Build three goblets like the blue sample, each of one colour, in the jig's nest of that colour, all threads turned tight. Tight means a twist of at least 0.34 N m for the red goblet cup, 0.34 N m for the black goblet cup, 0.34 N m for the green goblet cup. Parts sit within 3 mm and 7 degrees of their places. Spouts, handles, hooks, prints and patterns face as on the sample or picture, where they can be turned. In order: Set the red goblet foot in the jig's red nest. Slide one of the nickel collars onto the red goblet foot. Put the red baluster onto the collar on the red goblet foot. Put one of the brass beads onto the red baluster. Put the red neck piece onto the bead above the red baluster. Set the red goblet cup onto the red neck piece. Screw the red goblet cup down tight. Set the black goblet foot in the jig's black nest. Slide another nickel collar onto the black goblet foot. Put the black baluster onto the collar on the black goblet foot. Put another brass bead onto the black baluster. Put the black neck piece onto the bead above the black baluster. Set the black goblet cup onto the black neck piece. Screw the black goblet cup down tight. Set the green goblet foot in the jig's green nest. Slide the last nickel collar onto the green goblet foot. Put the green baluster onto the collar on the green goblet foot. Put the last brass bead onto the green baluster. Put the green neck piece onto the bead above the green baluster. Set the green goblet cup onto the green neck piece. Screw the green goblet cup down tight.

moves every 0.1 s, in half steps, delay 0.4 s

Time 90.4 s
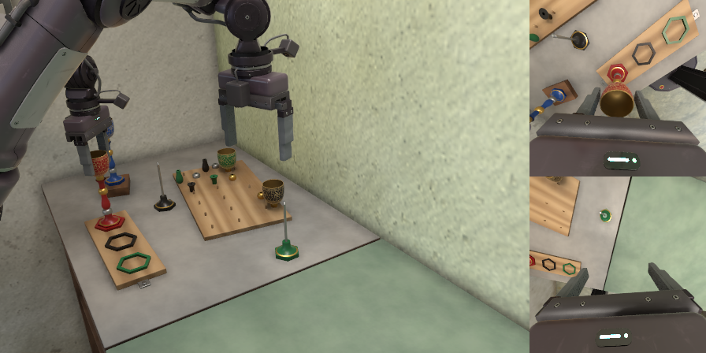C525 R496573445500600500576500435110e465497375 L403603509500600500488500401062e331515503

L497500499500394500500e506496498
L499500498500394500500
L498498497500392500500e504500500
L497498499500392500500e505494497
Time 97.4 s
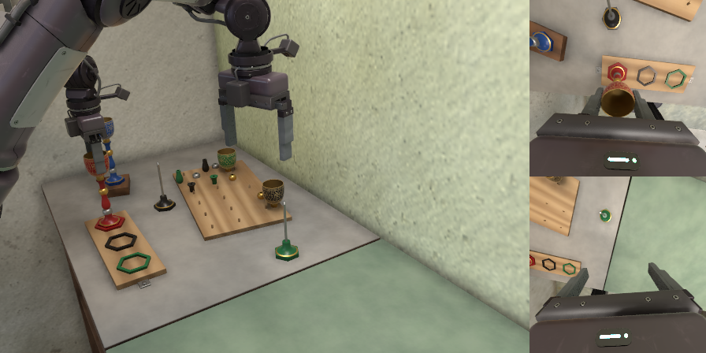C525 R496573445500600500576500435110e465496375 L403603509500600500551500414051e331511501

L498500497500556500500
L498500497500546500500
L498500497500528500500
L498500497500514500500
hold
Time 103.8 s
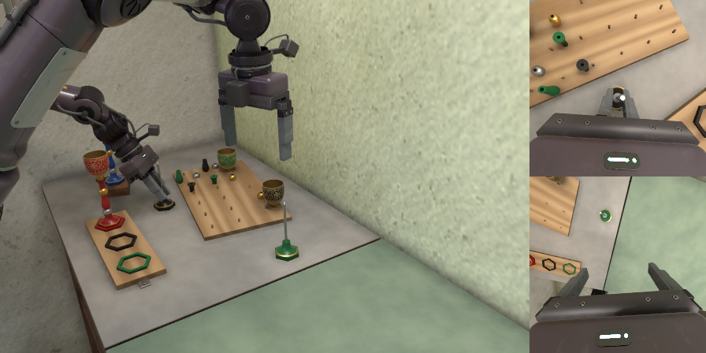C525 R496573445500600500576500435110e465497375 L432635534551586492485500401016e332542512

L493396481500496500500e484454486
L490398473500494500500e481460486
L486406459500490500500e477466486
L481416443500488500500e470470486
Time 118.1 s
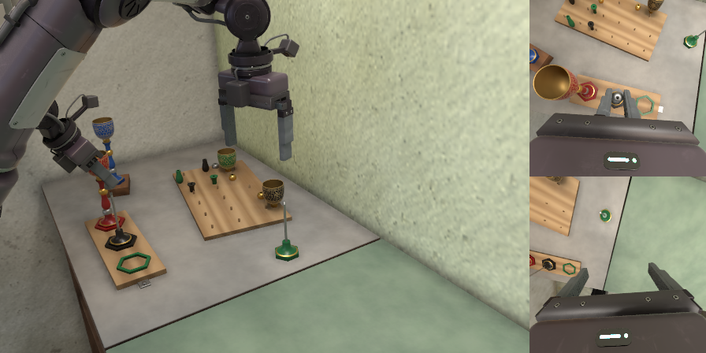C525 R496573445500600500576500435110e465497375 L416604490540586533563500422020e331519505

hold
L502498499
L502500499
L500500500
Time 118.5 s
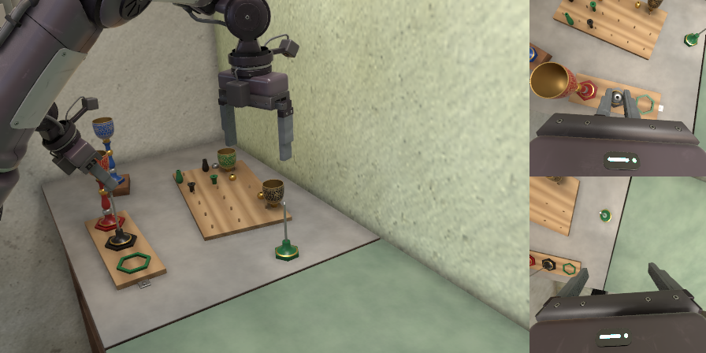C525 R496573445500600500576500435110e465497375 L416605489540586532563500422020e332519505

hold
hold
hold
L496500498
L496504498
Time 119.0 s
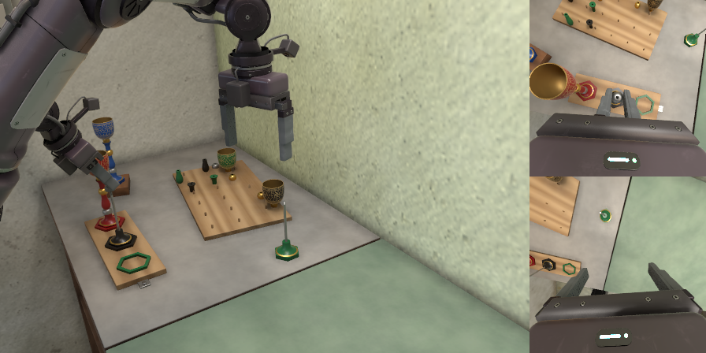C525 R496573445500600500576500435110e465497375 L417605489540586532563500422020e332519506

L497508499
L499510498
L499514498
L499518498
L497528499
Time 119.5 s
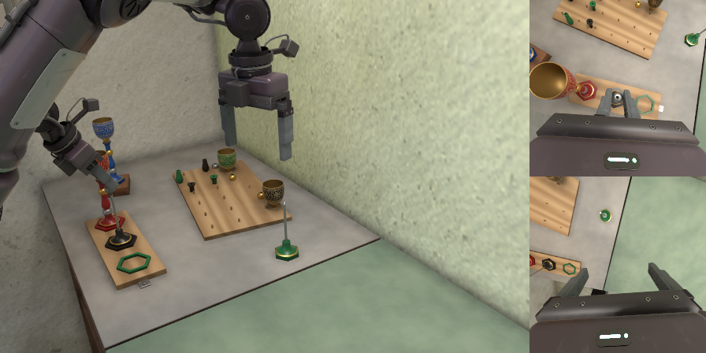C525 R496573445500600500576500435110e465497375 L416606489540586532563500422020e332520506

L497538499
L499550498
L499558498e520526509
L499560498
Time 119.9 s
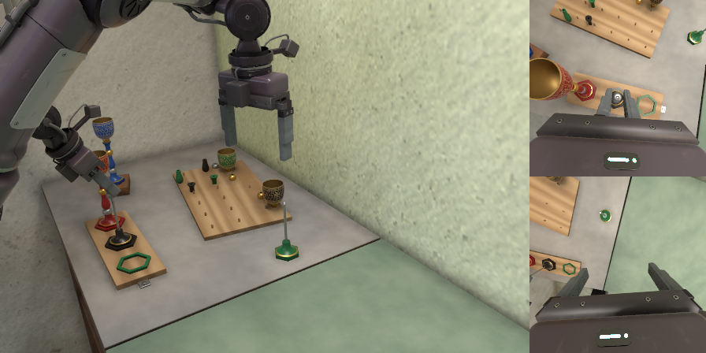C525 R496573445500600500576500435110e465497375 L416610489540586532563500422020e333522506

L498554497
L496540498
L497526499
L497512499
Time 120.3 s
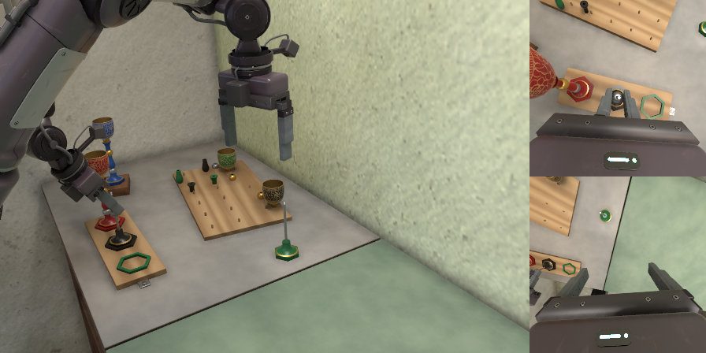C525 R496573445500600500576500435110e465497375 L416622489540586532563500422020e337527508

hold
hold
L499500498500500500512
hold
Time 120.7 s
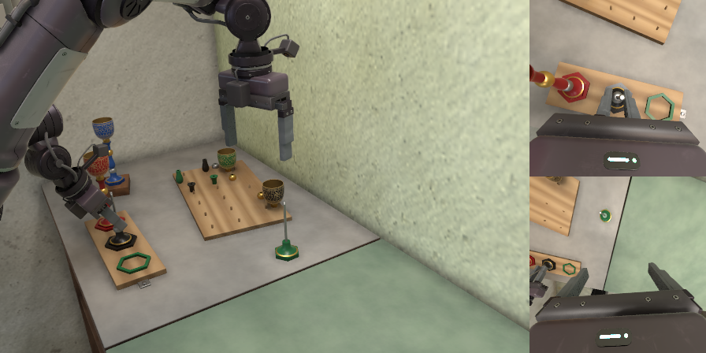C525 R496573445500600500576500435110e465497375 L416630489540586532563500422020e340532509

hold
hold
hold
hold
hold
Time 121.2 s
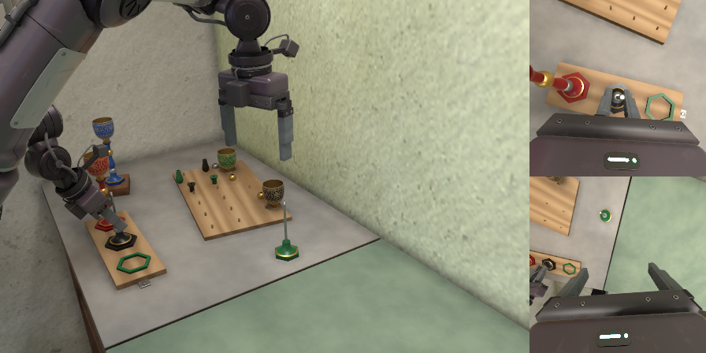C525 R496573445500600500576500435110e465497375 L416630489540586532563500422022e340533510

hold
L499474498
L499444498
L497418499
L497400499e470446483
L497392499e467444481
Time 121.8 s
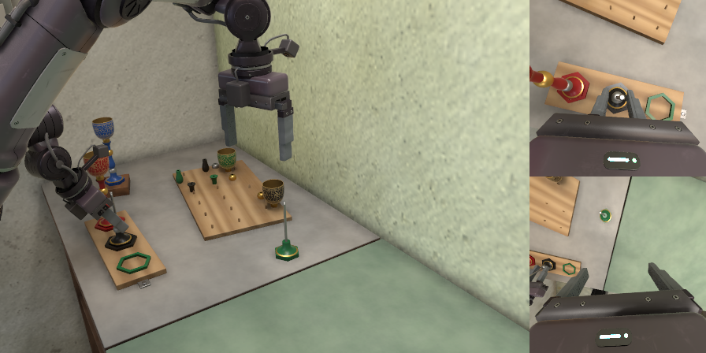C525 R496573445500600500576500435110e465497375 L416630489540586532563500422032e340533510

L497394507e460454482
L494406532
L492420559
L487448584
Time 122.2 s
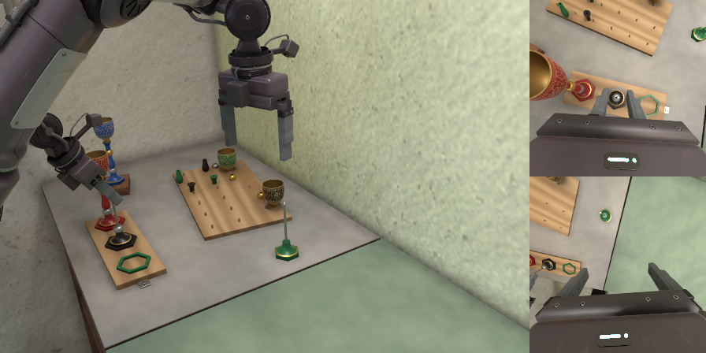C525 R496573445500600500576500435110e465497375 L416613489540586532563500422032e334524507

L483472601
L482484606
L484486605e465520501
L482484603e473514498
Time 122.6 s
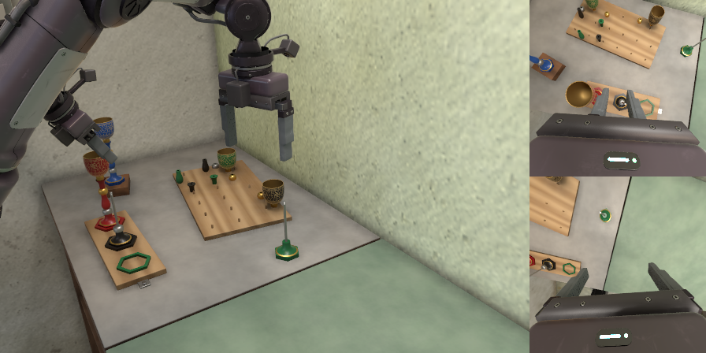C525 R496573445500600500576500435110e465497375 L415592496540586532563500422032e323517504

L482484603e483510499
L484486605
L484484605
L482486603
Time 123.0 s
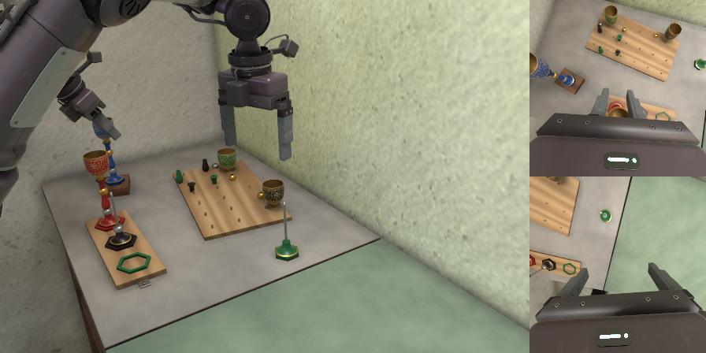C525 R496573445500600500576500435110e465497375 L411587522540586532563500422032e311522505

L485484604
L485484604
L484486602
L483484601
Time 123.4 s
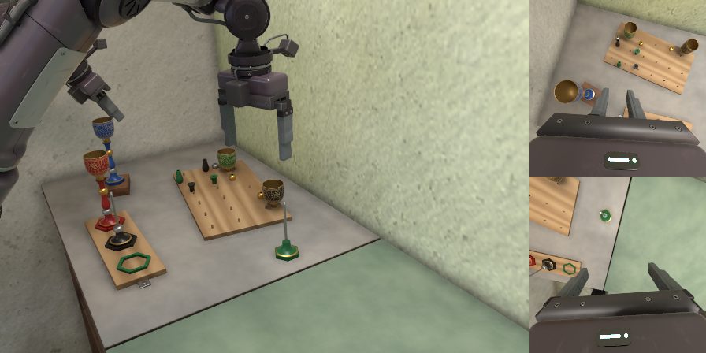C525 R496573445500600500576500435110e465497375 L408584546540586532563500422032e308525505

L485484597
L490486577
L492492555
L495494527
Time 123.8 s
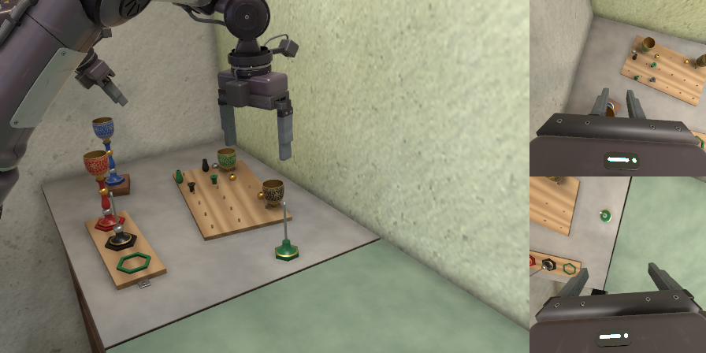C525 R496573445500600500576500435110e465497375 L404582570540586532563500422032e313525506

L496496505
hold
hold
hold
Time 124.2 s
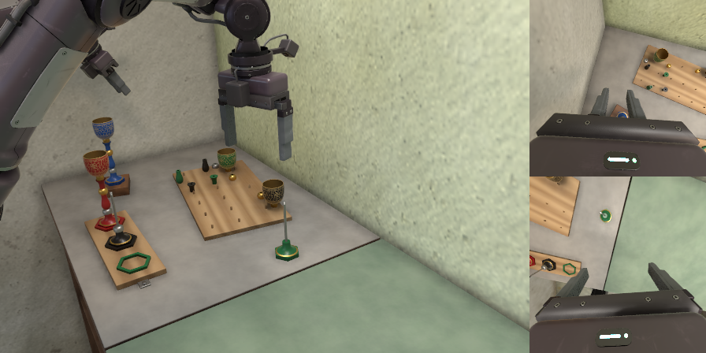C525 R496573446500600500576500435110e465497375 L403580585540586532563500422032e323524507

hold
L502500496
hold
hold
hold
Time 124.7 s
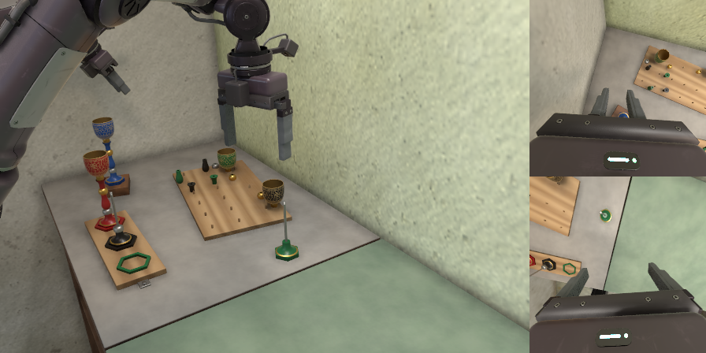C525 R496573445500600500576500435110e465497375 L402579586540586532563500422032e324524508

B500502496
B500510485
B500520469
B500530454
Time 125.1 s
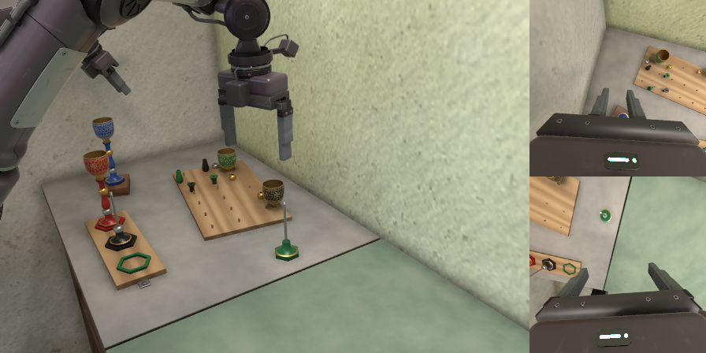C525 R496573445500600500576500435110e465497375 L402580586540586532563500422032e324524508

B501537443
B501542436
B501543433
B501542433
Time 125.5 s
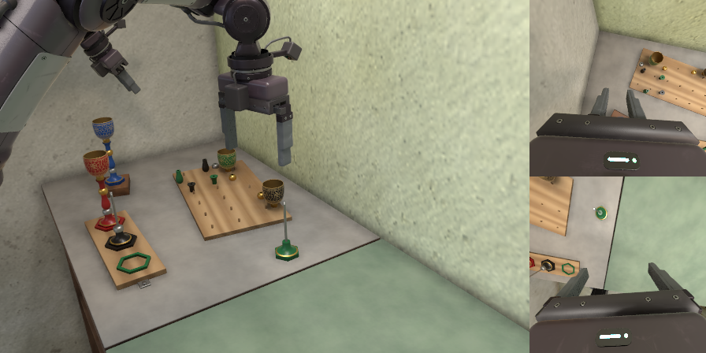C525 R495573439500600500572500430110e461497372 L412579586542586530558500418032e326524512

B501539439
B501533448
B501525461
B500515476
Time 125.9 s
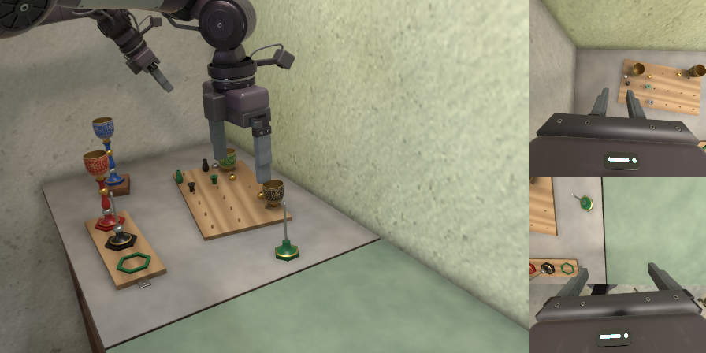C525 R489573425500600500556500417110e444497366 L436580586547586520540500408032e338524528

B500506491
hold
L497496493
hold
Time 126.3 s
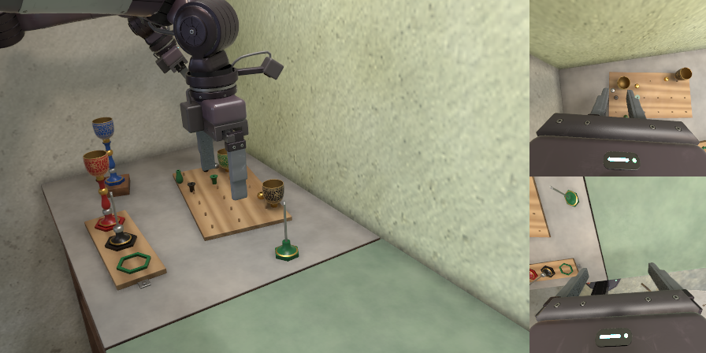C525 R484573416500600500544500410110e428497363 L453580583549586514527500404032e351524541

hold
L497502501
L497520498500492500500
L495542497500484500500
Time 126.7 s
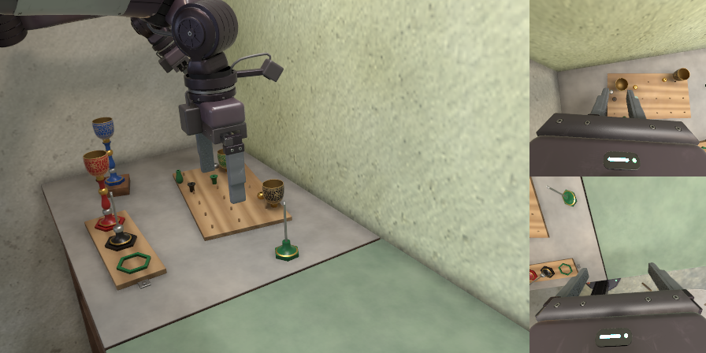C525 R483573414500600500543500410110e427497362 L456579581550586513526500403032e352524542

L496568499500478500500
L494590501500472500500
L492600502501468498500
L493598500501466498500
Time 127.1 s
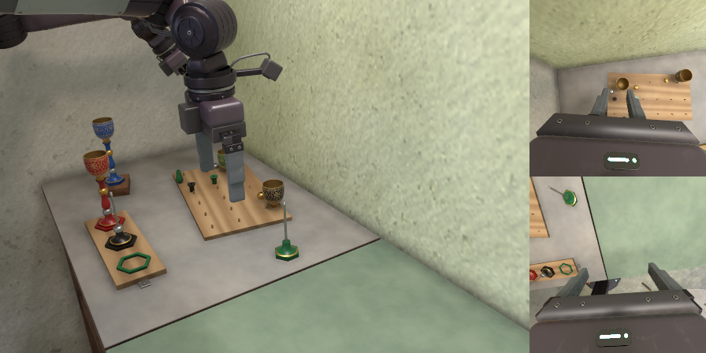C525 R483573415500600500543500410110e427497363 L455583582549586515530500405032e351525542

L491596499500468500500
L491592499500472500500
L494574498500482500500
L497550498500492500500e521518494
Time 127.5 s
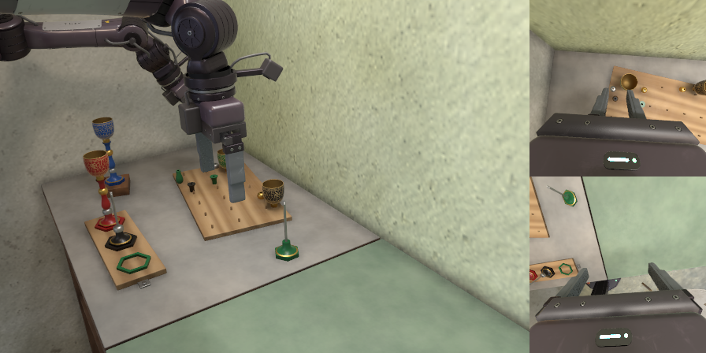C525 R483573415500600500543500410110e427497363 L454603582545586526550500413032e351533545

L498524499
hold
hold
hold
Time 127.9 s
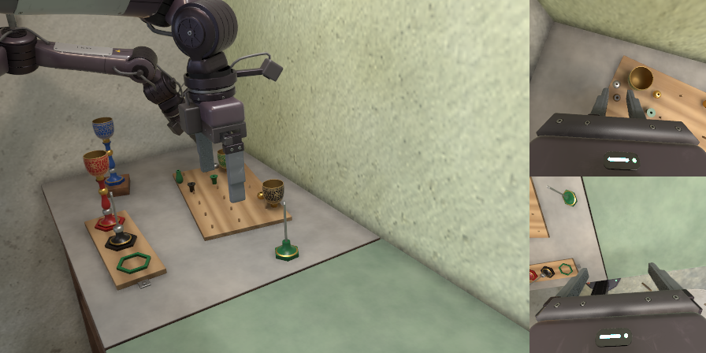C525 R483573415500600500543500410110e427497363 L453621583539586533564500423032e354541545

hold
hold
hold
L497496498
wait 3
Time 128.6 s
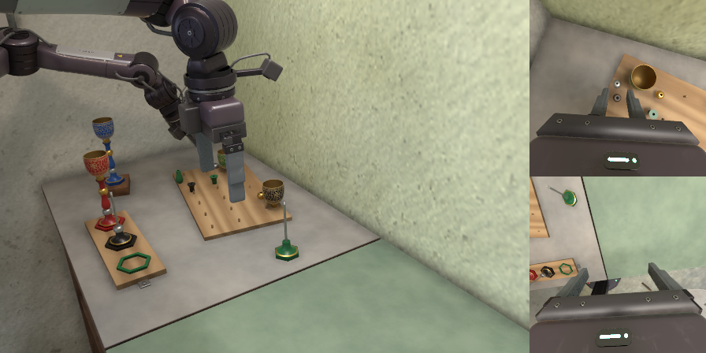C525 R483573415500600500543500410110e427496363 L453624583539586533565500424032e355542545

L499518497
L499538497
L498548496
L501546496
L499538497
L497526498
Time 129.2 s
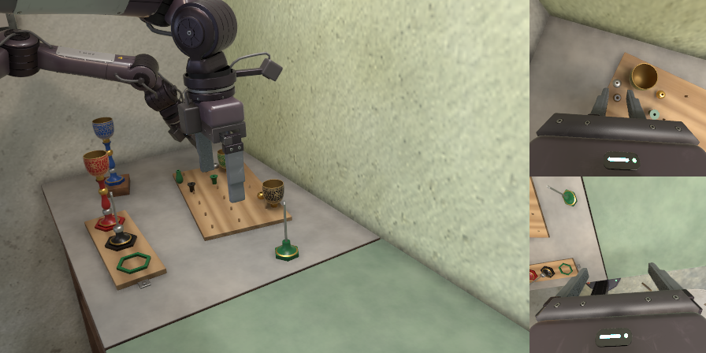C525 R483573415500600500543500410110e427496363 L453627583539586533565500424032e356543545

L498512496
hold
hold
hold
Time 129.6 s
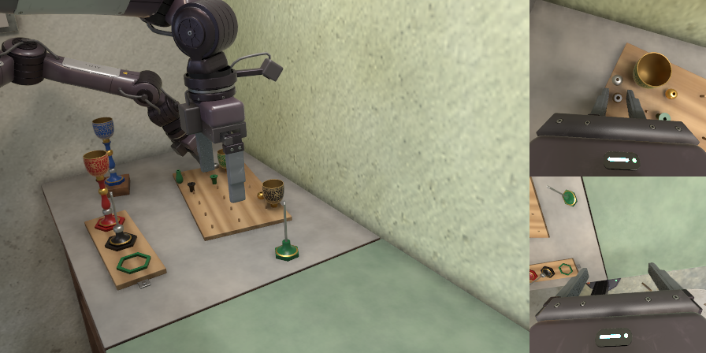C525 R483573415500600500543500410110e427496363 L453636583539586533565500424032e358547545

L498496499500500500483
hold
hold
hold
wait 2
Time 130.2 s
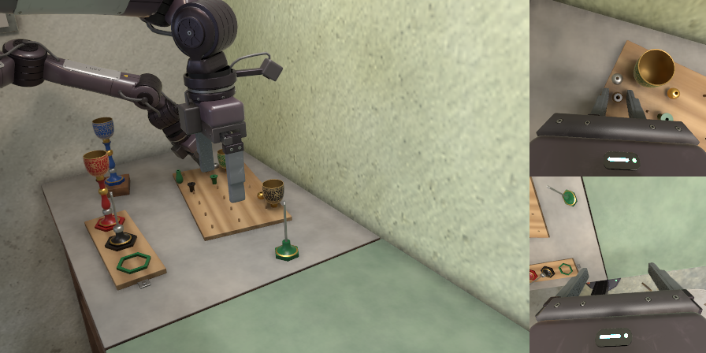C525 R483573415500600500543500410110e427496363 L453637582539586533565500424032e358548545

L497498498500500500494
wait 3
L498472499
L498444496
L495418489
L491404477502498501500
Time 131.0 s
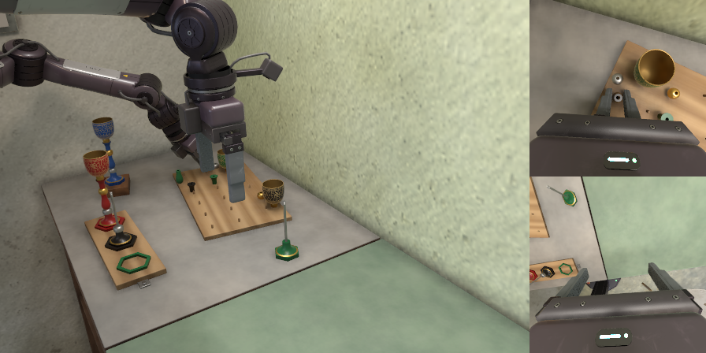C525 R483573415500600500543500410110e427496363 L453637582539586533565499424020e358548545

L481408453500494500500e480458501
L470428430500492500500e474464502
L462454412500490500500e479478503
L460474401500490500500e487486501
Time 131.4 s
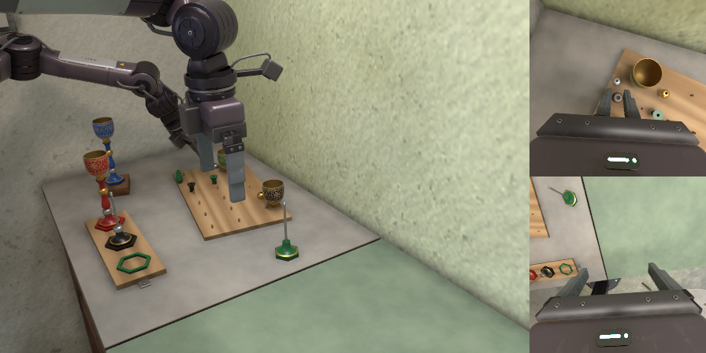C525 R483573415500600500543500410110e427496363 L453630582539586533565500424020e355544545

L459486398500490500500e499486497
L458488397499488502500
L459488396499488502500
L459486396500490500500e527474484
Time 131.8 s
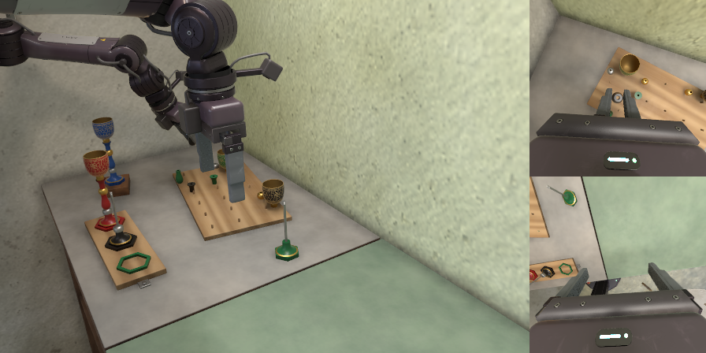C525 R483573415500600500543500410110e427497363 L447611568538586535569499428020e348536546

L459486396500490500500e539450471
L457488395499488502500e547434459
L457488395499488502500e551424445
L458488397499488502500e553418432
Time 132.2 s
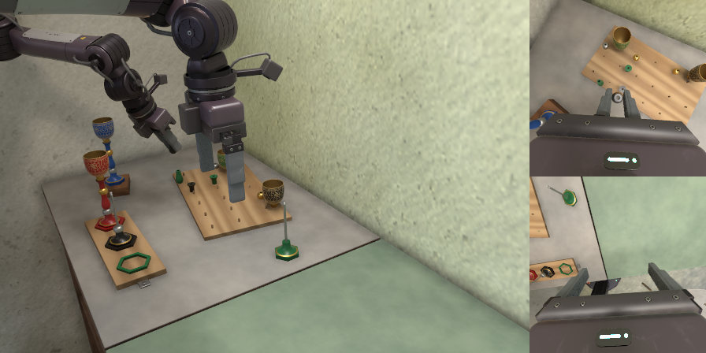C525 R483573415500600500543500410110e427497363 L439608549535586538574499433020e347533546

L456488396499488502500e552418419
L456488396499490502500e546420406
L458488397500490500500e538424396
L458490405500490500500e534444402
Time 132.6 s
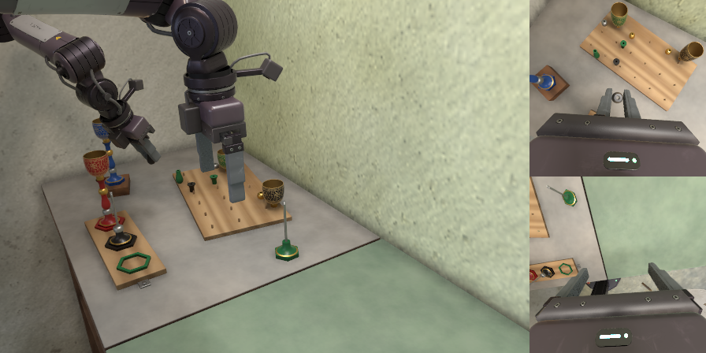C525 R483573415500600500543500410110e427497363 L429605523532586541580499440020e355519538

L467504427499492502500e531474432
L481516453499494502500e529492452
L490514479e517498475
Le504500493
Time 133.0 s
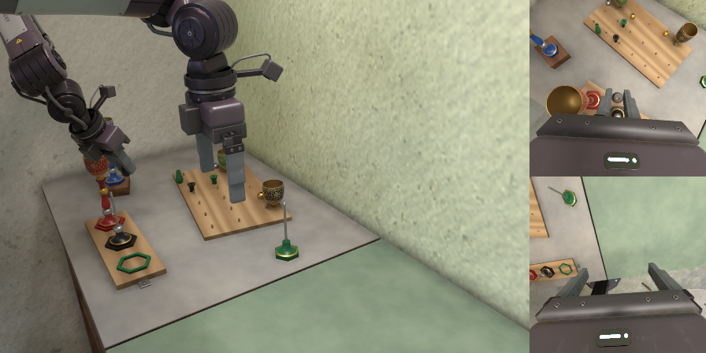C525 R483573415500600500543500410110e427497363 L421602501528585544585499447020e364501518

hold
hold
L497498498
hold
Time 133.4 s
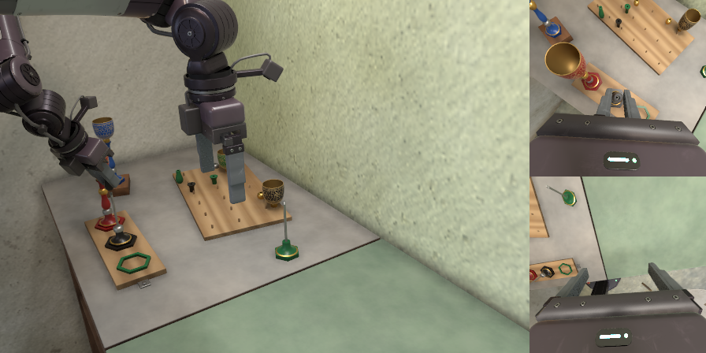C525 R484573414500600500543500410110e427497363 L416604490525585545587500451020e370497506

L500500500
L499504502
L498508503
L497510501
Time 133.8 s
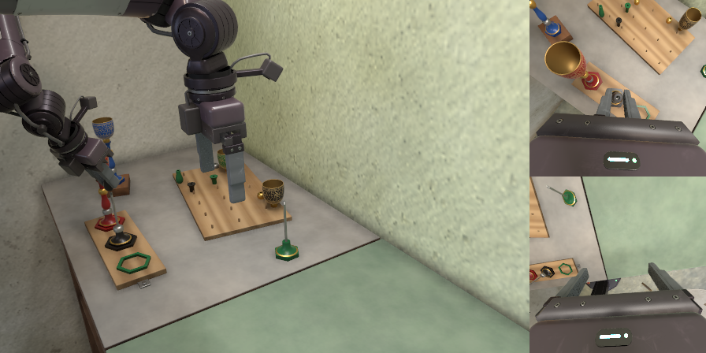C525 R483573415500600500543500410110e427497363 L416604489525586545587500451020e369496506

L497512501
L497514501
L497526501
L497542501
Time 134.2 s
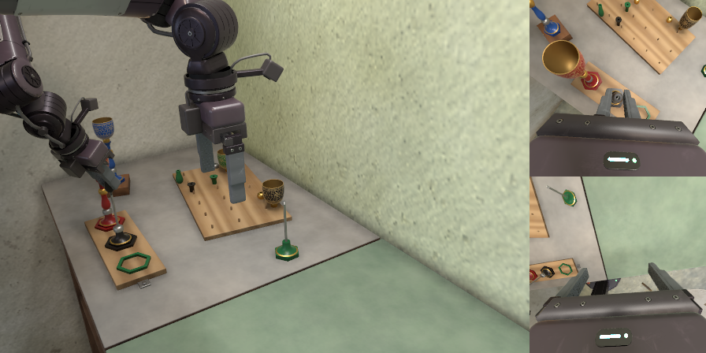C525 R483573415500600500543500410110e427497363 L416605490525586545587500451020e370497506

L498554499
L498566499e545538487
L498562499e540538486
L496546499e530530491
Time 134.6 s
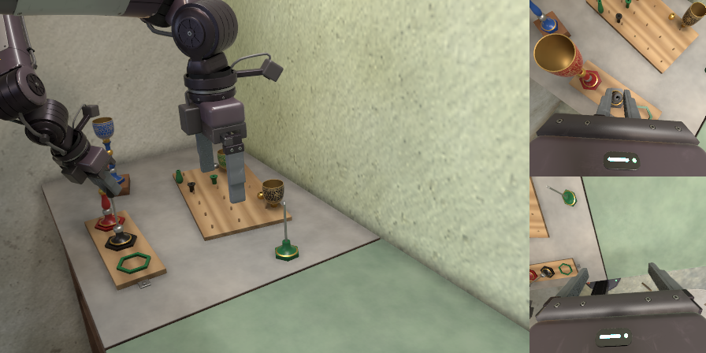C525 R483573415500600500543500410110e427497363 L416609490525586545587500451020e373499505

L496526499
hold
hold
L497502501
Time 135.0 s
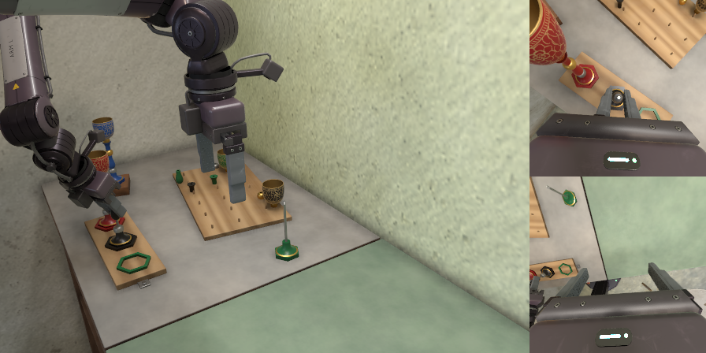C525 R484573415500600500543500410110e427497363 L416623490525586545587500451020e382507502

hold
L497502501499500502512
hold
hold
